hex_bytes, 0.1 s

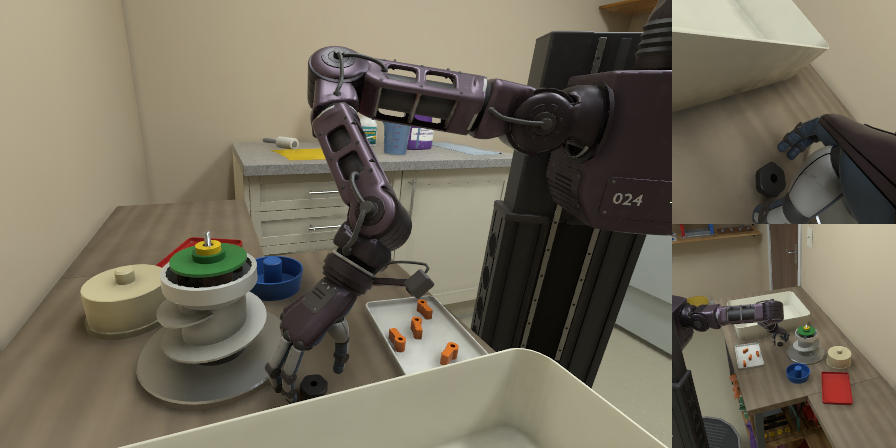R -15 312 328, 0 100 0, -82 0 -57, 56, tips 13 4 105, 20 73 105, 5 74 105, -8 34 53, -18 33 49. Base. Camera 1139, 1 34 94, 100 -4 0

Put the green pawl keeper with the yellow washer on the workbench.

7D281B7007FB8018384B4800800800800800800800800800800800800800800800800800800
